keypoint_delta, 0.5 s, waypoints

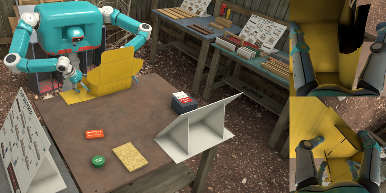R -293 900 1428, 50 81 31, 68 -58 44, 86, tips 0 -51 123, 67 0 123, 0 49 124, -56 0 123. L -57 932 1576, 1 100 -2, 20 2 98, 126, tips 0 96 107, 97 0 108, 0 -99 106, -96 0 108. Base. Camera 1706, 5 55 83, 100 -9 0

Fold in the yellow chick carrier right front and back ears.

R505501502502497503494503501t500500500i501500500m500500500r497500500 L501511501497498503499500503t500500500i510500483m500492486r499500499 B500500500
